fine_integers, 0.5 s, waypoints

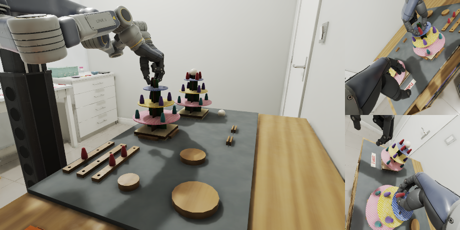R 435 118 211, 7 -4 -100, 55 83 0, 11, tips 15 33 124, 24 59 126, 6 59 126, -10 40 64, -22 39 58. L 334 309 220, 0 0 -100, -94 33 0, 52, tips 15 -13 125, 23 -80 126, 6 -81 126, -10 -40 66, -21 -39 60. Base. Camera 822 -595 326, -38 88 -30, 92 39 0
43451,11790,21091,8838,29276,-315,1117,1478,3279,12422,2403,5880,12554,650,5913,12556,-968,4014,6400,-2167,3902,5782,33423,30922,21988,18139,-25626,-20,5202,1473,-1348,12471,2340,-8035,12553,638,-8064,12563,-960,-3993,6649,-2085,-3942,5992,0,0,0

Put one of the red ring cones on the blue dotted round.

43450,11786,21094,8840,29280,-317,1694,1527,2927,12442,2423,6198,12580,650,6204,12559,-972,4022,6392,-2150,3902,5770,33422,30928,21986,18141,-25627,-22,5218,1493,-1373,12471,2337,-8052,12554,635,-8077,12567,-962,-3993,6657,-2062,-3944,6000,-4,10,0
